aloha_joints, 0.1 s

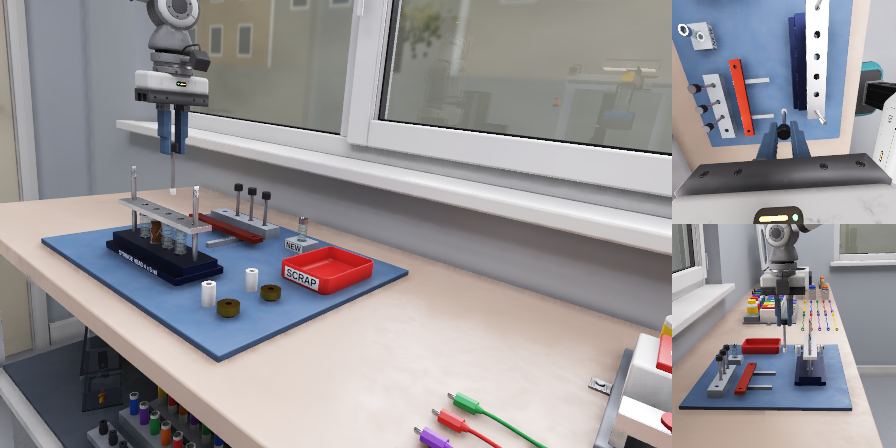R joints 19 15 104 0 61 -108, 517 -153 186, 0 0 -100, -100 2 0, 17. Torso joints 429. Base. Camera 68 -847 284, 78 57 -26, 61 -79 10
[0.323, 0.260, 1.818, 0.000, 1.061, -1.878, 0.15, 0.429, 0.000, 0.000, 0.000]

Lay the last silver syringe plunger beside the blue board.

[0.252, 0.381, 1.682, 0.004, 1.071, -1.809, 0.10, 0.429, 0.000, 0.000, 0.000]
